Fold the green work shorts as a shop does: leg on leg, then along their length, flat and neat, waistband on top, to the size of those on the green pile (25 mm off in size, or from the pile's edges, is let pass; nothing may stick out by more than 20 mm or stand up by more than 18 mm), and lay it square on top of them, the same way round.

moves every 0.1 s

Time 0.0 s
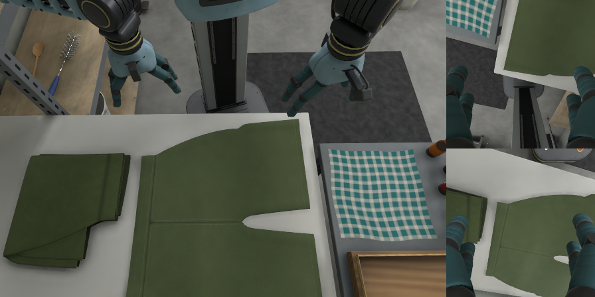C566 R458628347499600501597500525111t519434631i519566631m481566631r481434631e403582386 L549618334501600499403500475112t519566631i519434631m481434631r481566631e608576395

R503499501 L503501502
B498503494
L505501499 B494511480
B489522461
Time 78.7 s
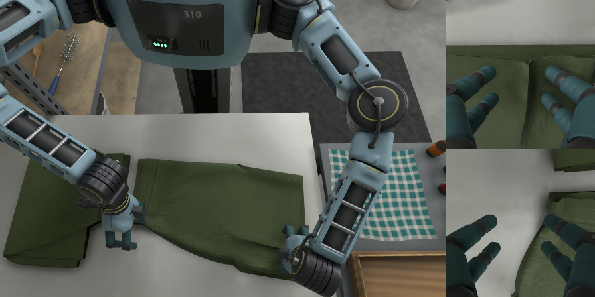C566 R444675277497596473514527595050t518467631i519533631m481533631r481467631e389591334 L543688267504596527486528405053t519534631i519465631m481465631r481534631e568607318

L499500494t500502500r500503500
L499500494
L499500493r500503500
L499500493t500502500r500503500
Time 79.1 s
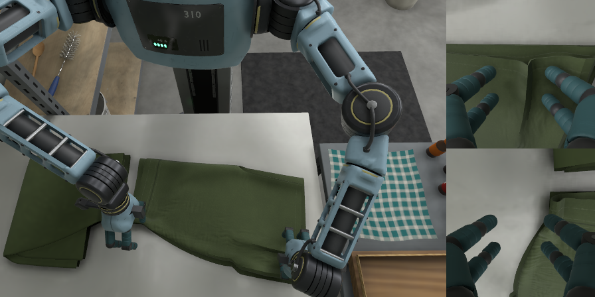C566 R444675277497596473514527595050t518467631i519533631m481533631r481467631e389591334 L542688265504596527486528405053t519535631i519465631m481465631r481534631e566608317

L499500495
hold
hold
hold
L500497501
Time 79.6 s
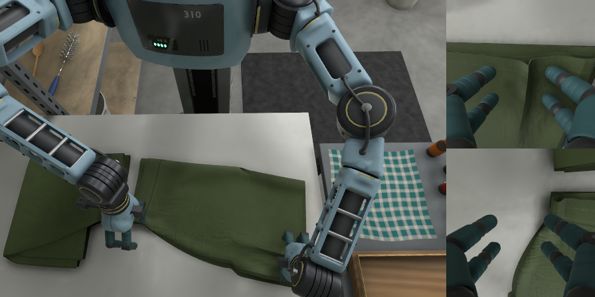C566 R444675277497596473514527595050t518467631i519533631m481533631r481467631e389591334 L542688263504596527486528405053t519535631i519465631m481465631r481535631e564609316

L500493501500501500500
L500491501
L500490501
L500491502500501500500t500499500r500499500
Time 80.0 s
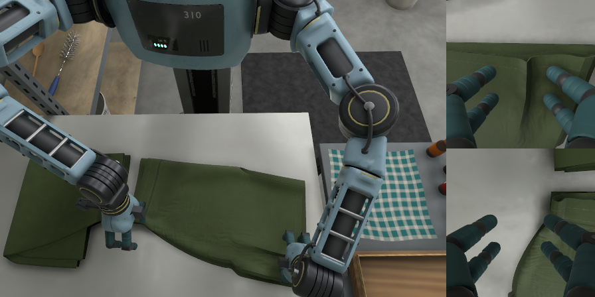C566 R444675277497596473514527595050t518467631i519533631m481533631r481467631e389591334 L542686263504596527485528405055t519536631i519465631m481465631r481537631e564608317

L500492502
L500494502500501500500
L500495503500501500500r500499500
L500496506
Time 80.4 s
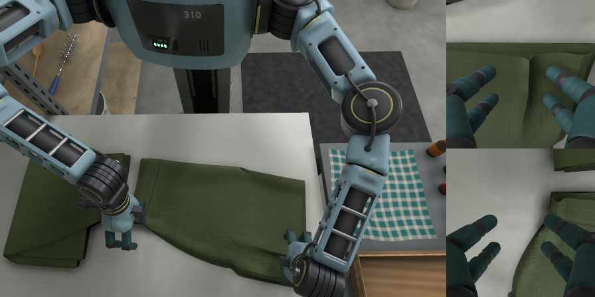C566 R444675277497596473514527595050t518467631i519533631m481533631r481467631e389591334 L542684263504596527484528405054t519535631i519465631m481465631r481536631e565607317

L500496509500502500500
L501497513
L501497515500502500500
L501498516
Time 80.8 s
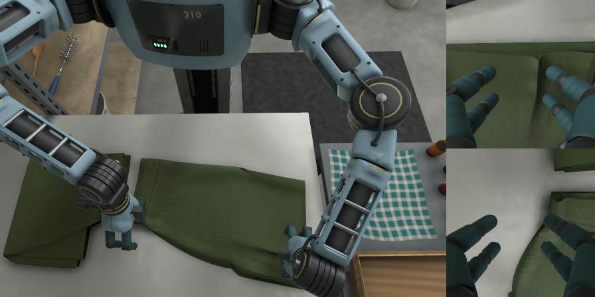C566 R444675277497596473514527595050t518467631i519533631m481533631r481467631e389591334 L543683267505596527482527405054t519535631i519465631m481465631r481536631e569605319

L501498515500502500500
L501498512
L501499508
hold
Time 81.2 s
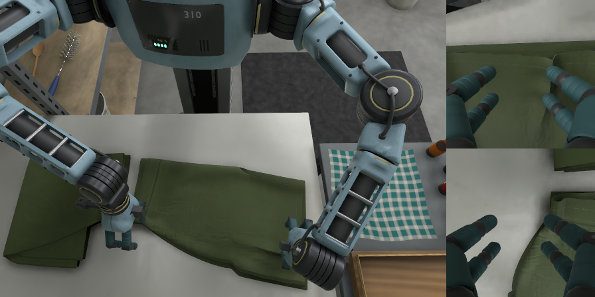C566 R444675277497596473514527595050t518467631i519533631m481533631r481467631e389591334 L543683270505596527481527406054t519535631i519465631m481465631r481536631e573604321

L500500502
L499501501
L499502501
L499503501
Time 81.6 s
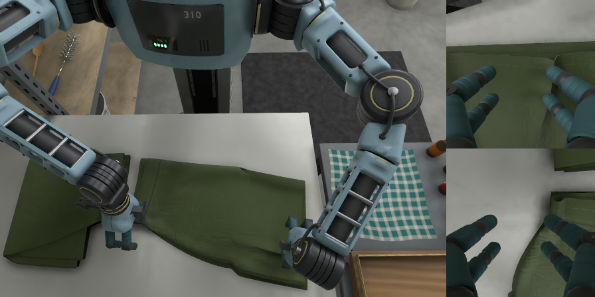C566 R444675277497596473514527595050t518467631i519533631m481533631r481467631e389591334 L543683271505596527481528406054t519535631i519465631m481465631r481536631e573604321

L500504502
L500505502
L500506501
L499506501
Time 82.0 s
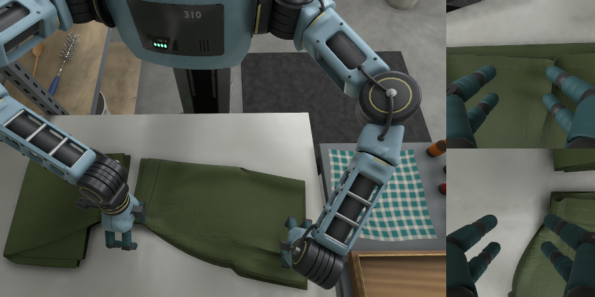C566 R444675277497596473514527595050t518467631i519533631m481533631r481467631e389591334 L544685271505596527481528406054t519535631i519465631m481465631r481536631e572605321

L499506501
L499507501
L500507501
L500506501
